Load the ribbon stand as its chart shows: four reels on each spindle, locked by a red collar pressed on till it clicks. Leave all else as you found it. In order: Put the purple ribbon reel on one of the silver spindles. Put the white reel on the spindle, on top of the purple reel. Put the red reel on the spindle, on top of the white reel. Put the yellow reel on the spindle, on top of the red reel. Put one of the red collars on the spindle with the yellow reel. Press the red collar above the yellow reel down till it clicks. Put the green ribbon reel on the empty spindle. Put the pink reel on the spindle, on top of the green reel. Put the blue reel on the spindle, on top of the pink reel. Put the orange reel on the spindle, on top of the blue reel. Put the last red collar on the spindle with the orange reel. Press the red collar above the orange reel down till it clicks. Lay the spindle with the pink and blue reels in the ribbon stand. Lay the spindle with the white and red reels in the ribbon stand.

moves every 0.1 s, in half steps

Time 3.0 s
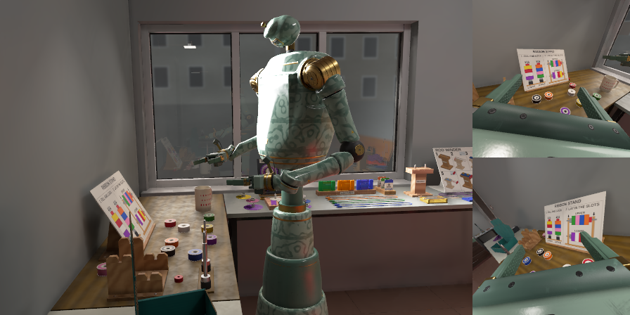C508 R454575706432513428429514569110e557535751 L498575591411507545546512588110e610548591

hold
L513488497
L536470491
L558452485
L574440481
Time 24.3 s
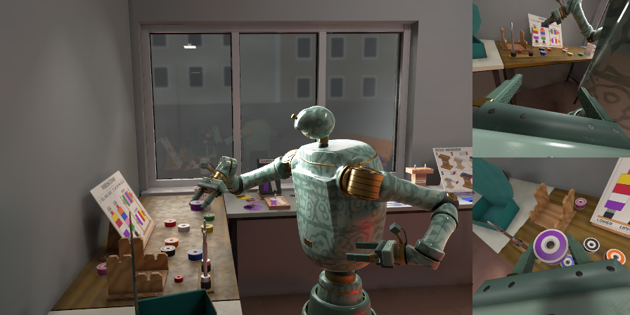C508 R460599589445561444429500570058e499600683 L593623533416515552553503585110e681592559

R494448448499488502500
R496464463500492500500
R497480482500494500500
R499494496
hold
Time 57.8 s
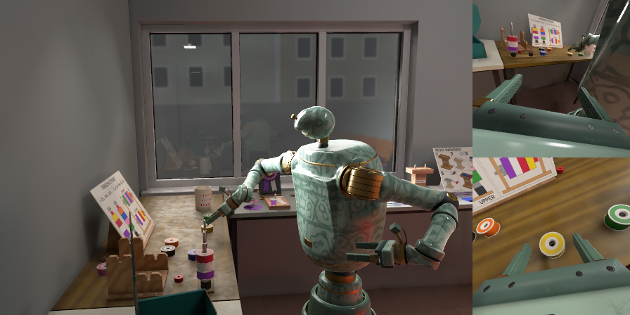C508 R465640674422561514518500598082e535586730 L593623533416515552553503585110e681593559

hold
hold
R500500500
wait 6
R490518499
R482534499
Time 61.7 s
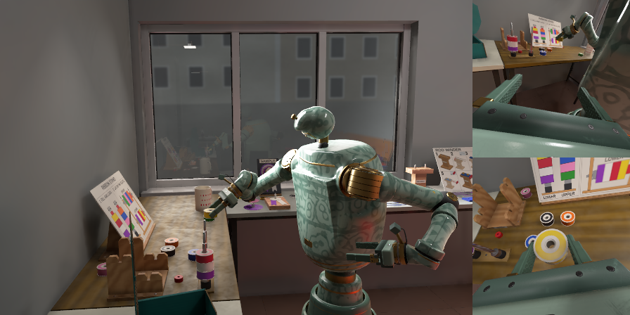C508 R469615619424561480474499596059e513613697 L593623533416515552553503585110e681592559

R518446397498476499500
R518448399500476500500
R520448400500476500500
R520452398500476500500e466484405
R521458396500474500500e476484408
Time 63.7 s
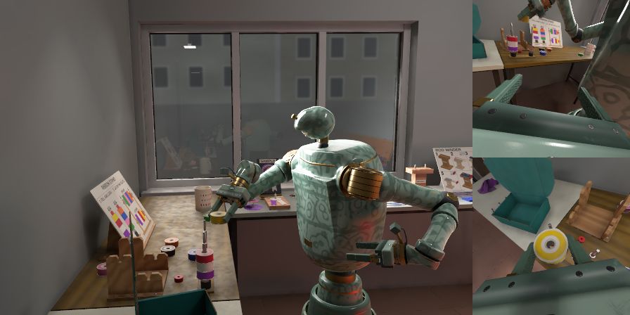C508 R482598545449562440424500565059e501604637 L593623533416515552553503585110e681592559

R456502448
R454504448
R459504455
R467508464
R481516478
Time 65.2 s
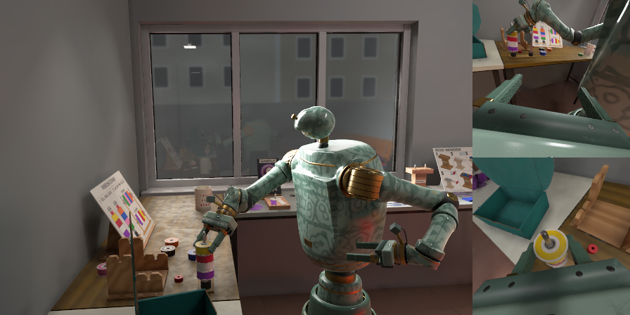C508 R470619532449561440424500565059e505608633 L593623533416515552553503585110e681593559

hold
hold
R499502502500500500520
hold
hold
hold
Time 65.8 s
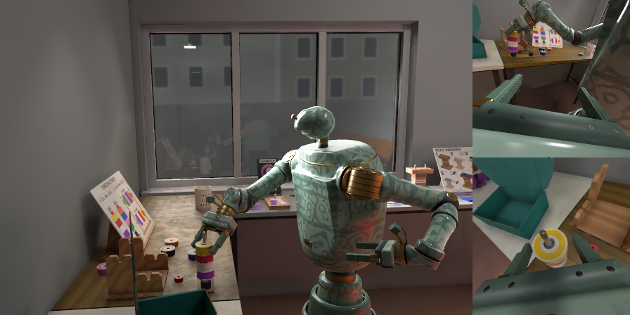C508 R470620532449562440424500565079e505608633 L593623533416515552553503585110e681593559

R510490509
R525474528
R540458549502500499461
R552444560508500494500
R550446572511500491500
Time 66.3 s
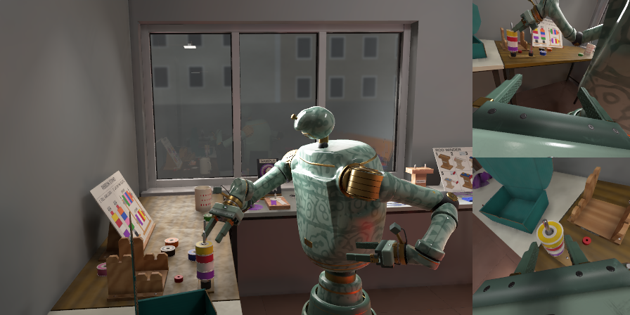C508 R477612541450564441424500565040e503608638 L593623533416515552553503585110e681592559

R542458587513498489500
R518486599513498489500e486500556
R488520603513498491500e493514577
R469544602511500491500e499522591
R464552600511500491500e504522597
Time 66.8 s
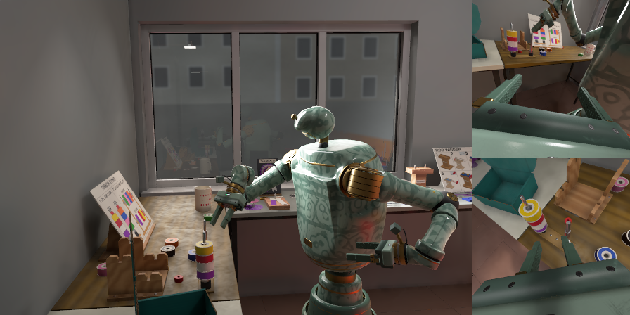C508 R481610563456572447423500564040e501610654 L593623533416515552553503585110e681593559

R462552599508498492500
R462552599508498494500
R464550598508500494500
R466546592508500492500e525506582
R470540579508500494500
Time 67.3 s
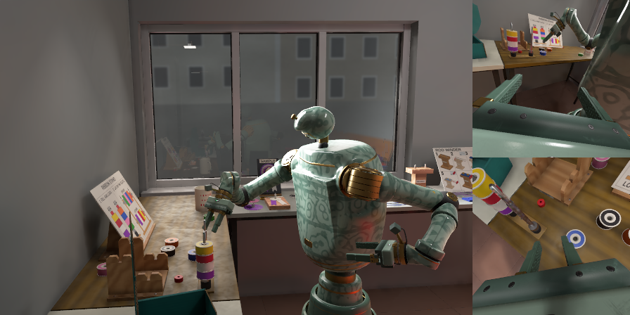C508 R470625591462579453423500563040e505614680 L593623533416515552553503585110e681592559

R477532560505500495500
R487520538
R493508517
R499502504502500501500
R500500500
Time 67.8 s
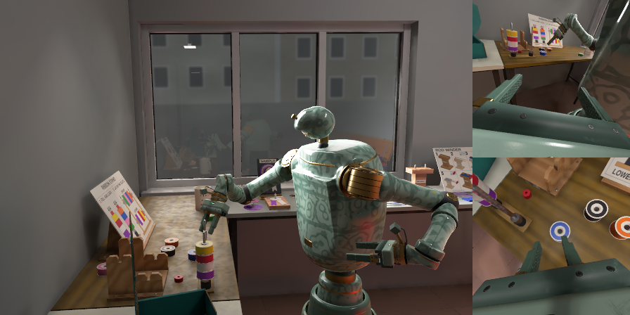C508 R467629600463581455422500563040e508614687 L593623533416515552553503585110e681592559

hold
B502498499
B506492496
B512483491
B519474486
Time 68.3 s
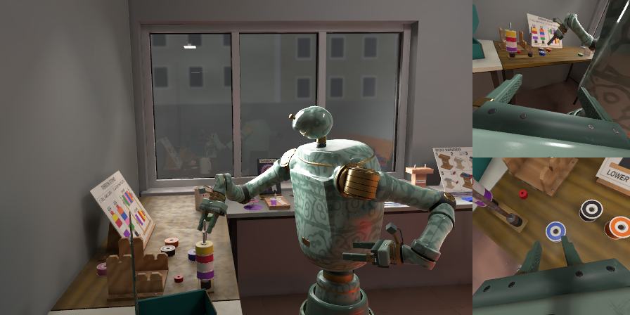C508 R463629604462581456423499564040e506614691 L589623535416514553554503584110e677592560

B525467482
B528463480
B530460479
B531458478
B530459478
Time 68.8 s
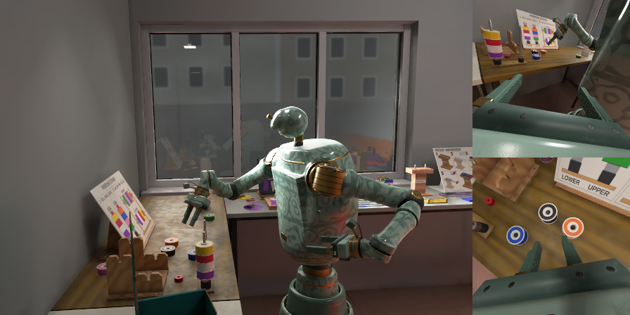C508 R445629626460581458428499569040e492613712 L566623549420515558559503581110e653592570

B527463480
B524468483
B519475487
B512484491
B505493496
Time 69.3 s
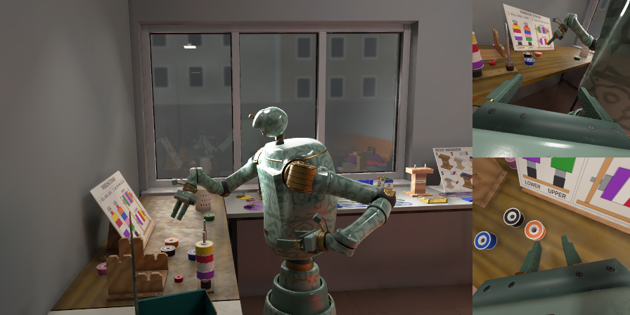C508 R428630650457581461432500574040e482614729 L543623565424515563564503576110e635593578

hold
B500499500
B501498499
B503497498
B503497498
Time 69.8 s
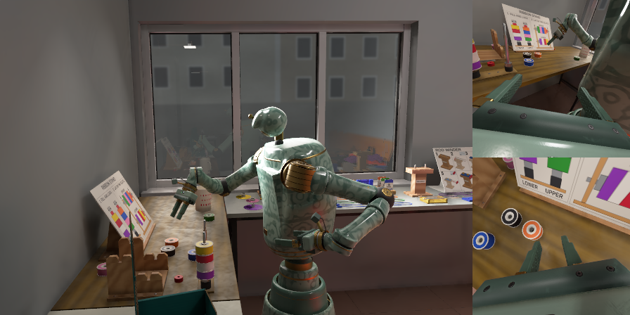C508 R427629651457581461433500574040e481614731 L543623566424515564565503576110e634592579

B503496498
B504495498
B505494497
B505493496
B505493496
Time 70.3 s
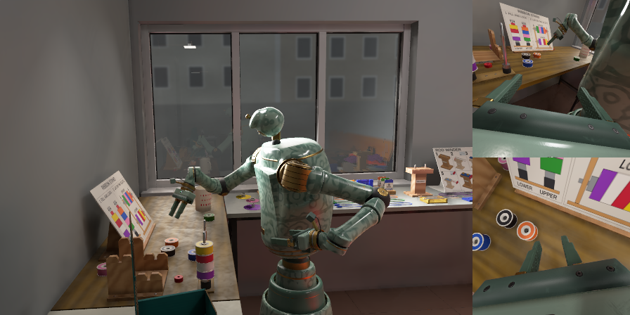C508 R425629655457581462433500575040e480614734 L539623568425515564566503576110e631592580

B506493496
B506492496
B506492496
B506492495
B507491495
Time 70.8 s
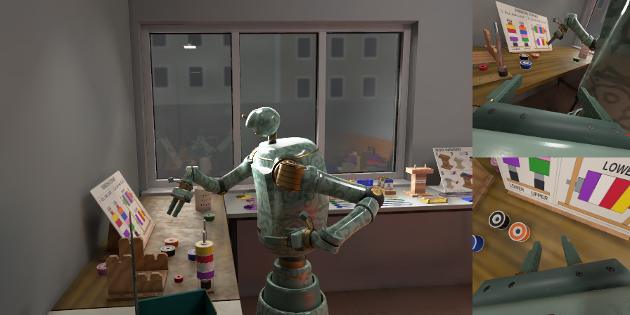C508 R421629660456581462435500576040e477614739 L534623572426515566567503574110e626592583

B507491495
B507491496
B506492495
B506492495
B506492496
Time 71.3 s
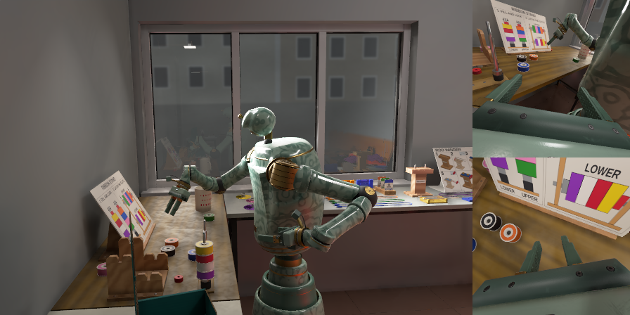C508 R417629667455581463436500577040e475614744 L529623577427515567568503573110e620592585

B506492496
B506492496
B506493496
B505493497
B504494497
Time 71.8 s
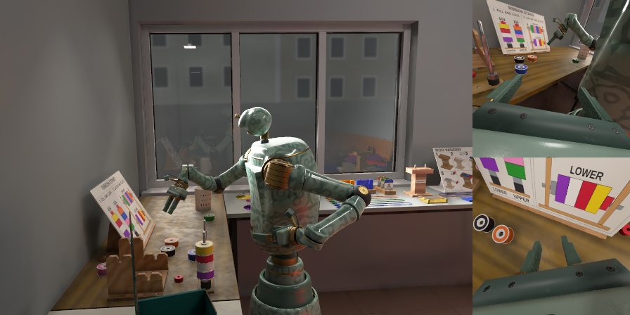C508 R414629672455581464437500578040e473614749 L525623580428515568569503572110e616592588

B504495497
B504496497
B503496498
B502497498
B502498499
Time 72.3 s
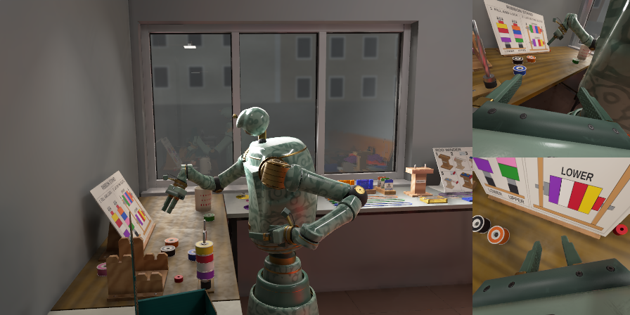C508 R412629676454581464438500578040e471614752 L522623583429515569570503572110e613592590

B501498499
hold
hold
hold
B501499500
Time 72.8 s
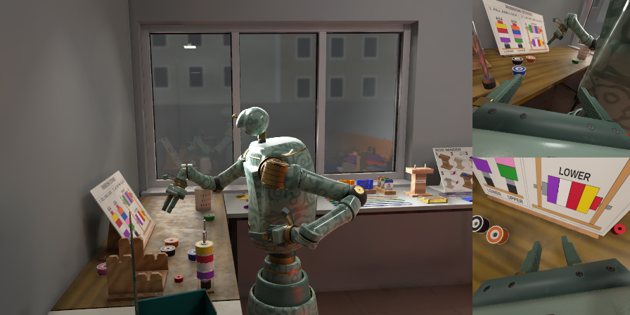C508 R412629676454581464438500578040e471613752 L521623584429515569570503572110e613592590

hold
B502498499
hold
B502498498
B502497498
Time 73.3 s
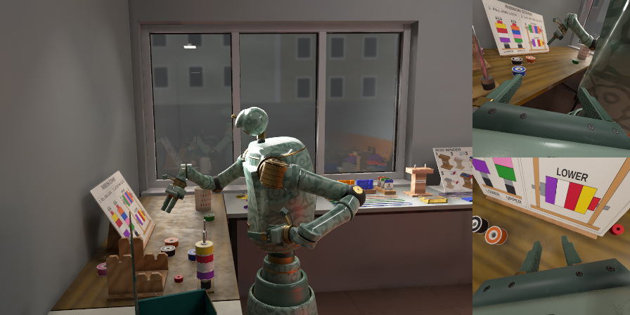C508 R411629677454581464438500579040e471614753 L520623584429515569570503571110e612592590

B502497498
B502497499
B503497498
B503496498
B503496498
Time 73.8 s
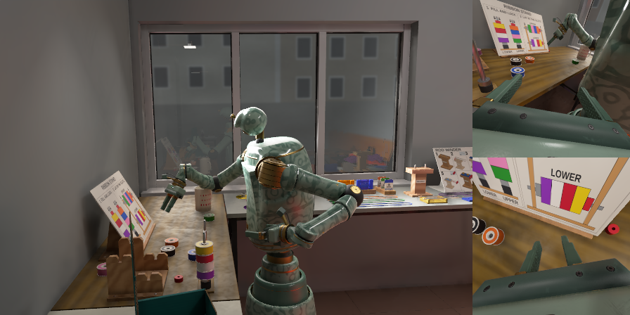C508 R410629680454581465439500579040e470613755 L518623586430515569571503571110e610592592

B503496498
B503496498
B503496498
B504495498
B504495497
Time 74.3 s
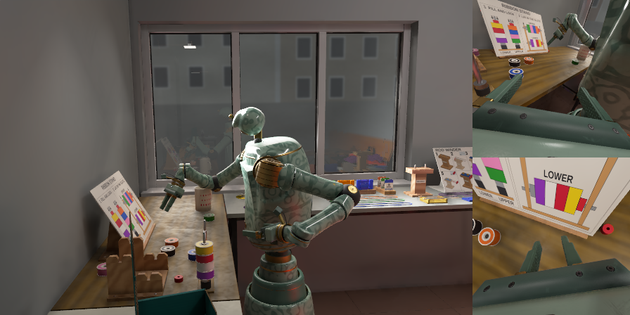C508 R408629683454581465439500579040e469614758 L516623588430515570571503570110e607592593

B503496497
B503496498
B503496498
B503496498
B503496498
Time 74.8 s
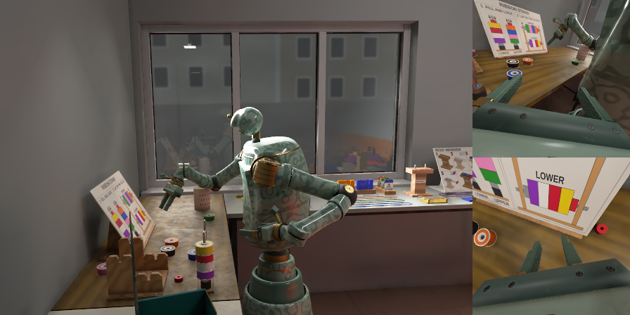C508 R406629686453581465440500580040e468614761 L513623591431515571572503570110e605592595

B503496498
B503496498
B503496498
B503496498
hold
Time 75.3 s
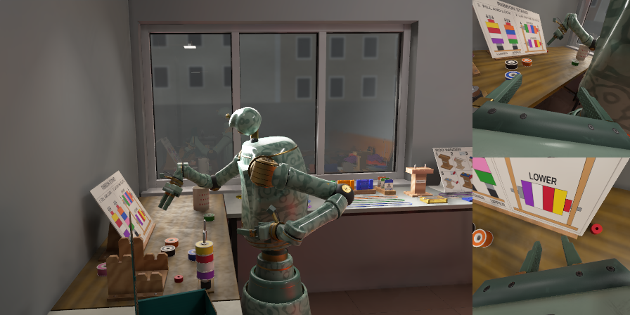C508 R405629689453581466441500580040e467614763 L511623593431515571572503569110e603592596

B502498498
B502498498
B502497499
hold
B501499499
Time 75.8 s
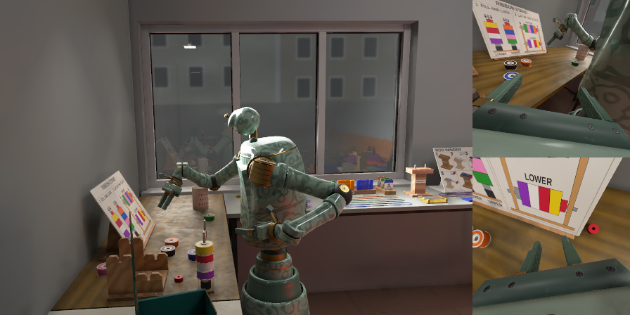C508 R404629691453581466441500581040e466614765 L509623594432515571572503569110e601592597

hold
B501499500
hold
hold
hold
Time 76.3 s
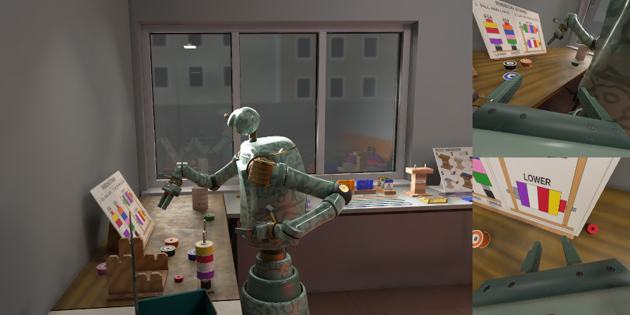C508 R403629691453581466441500581040e466614765 L509623595432515571573503569110e601592597

R499500504
R485508523501500498500
R468518547503500497500
R454528566504498493500
R447534577504498493500
